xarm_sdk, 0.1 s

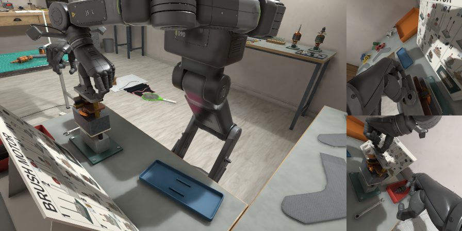R 435 -246 1021, 25 17 -95, 78 54 31, 33, tips 15 13 109, 15 80 110, 7 43 74, -10 40 66, -22 39 59. L 442 -24 1022, -1 0 -100, 10 -100 0, 0, tips 18 -35 106, 20 -55 108, 6 -44 69, -10 -40 61, -21 -40 55. Base. Camera 694 490 1303, -64 -56 -52, -69 72 6
right.set_servo_cartesian([435.5, -245.9, 1020.7, 162.1, 0.1, 124.5])
right.set_gripper_position(296)
right.move_thumb(15.0, 13.3, 109.4)
right.move_index(15.2, 80.4, 110.3)
right.move_middle(6.5, 43.1, 74.4)
right.move_ring(-9.7, 40.4, 65.7)
right.move_little(-21.7, 39.0, 59.1)
left.set_servo_cartesian([442.0, -24.1, 1022.0, 179.8, 0.5, 5.5])
left.set_gripper_position(0)
left.move_thumb(17.7, -34.9, 105.8)
left.move_index(20.2, -55.2, 107.6)
left.move_middle(6.2, -43.6, 68.9)
left.move_ring(-9.9, -40.1, 60.9)
left.move_little(-20.7, -39.8, 54.6)
base.move(0.0, 0.0, 0.0)

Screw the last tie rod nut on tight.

right.set_servo_cartesian([435.7, -245.9, 1020.6, 162.1, 0.1, 124.5])
right.set_gripper_position(297)
right.move_thumb(15.1, 13.6, 109.3)
right.move_index(15.2, 80.2, 110.3)
right.move_middle(6.5, 43.1, 74.1)
right.move_ring(-9.7, 40.4, 65.1)
right.move_little(-21.4, 39.0, 58.9)
left.set_servo_cartesian([443.3, -23.6, 1021.4, 179.9, 0.5, -2.2])
left.move_thumb(18.2, -40.9, 103.0)
left.move_index(20.7, -47.3, 103.2)
left.move_middle(6.2, -43.6, 66.9)
left.move_ring(-9.9, -40.6, 58.6)
left.move_little(-20.7, -39.8, 52.8)
base.move(0.1, 0.1, 0.0)
